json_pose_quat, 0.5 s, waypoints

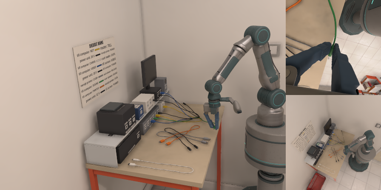R 306 285 885, -5 -1 -100, -99 -10 5, 8. Base. Camera -34 1744 1594, 46 -83 -31, -88 -46 -8
{"arm": {"position": [0.306, 0.285, 0.885], "rotation": [0.020, 0.742, -0.669, -0.018], "gripper": 0.008}, "base": [0.000, 0.000, 0.000]}

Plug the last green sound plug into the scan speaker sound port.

{"arm": {"position": [0.308, 0.285, 0.884], "gripper": 0.006}, "base": [0.030, 0.003, 0.000]}
